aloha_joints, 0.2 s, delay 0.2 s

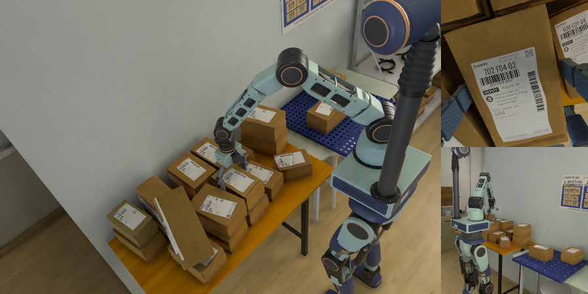R joints -39 46 -2 95 2 40 32, 457 319 926, 0 0 -100, 6 -100 0, 125. Torso joints 452. Base. Camera -325 888 2027, 60 -41 -68, -68 -72 -16
[-0.672, 0.798, -0.040, 1.650, 0.042, 0.691, 0.551, 0.91, 0.452, 0.000, 0.000, 0.000]

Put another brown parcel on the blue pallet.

[-0.671, 0.797, -0.040, 1.655, 0.042, 0.686, 0.551, 0.78, 0.452, 0.000, 0.000, 0.000]
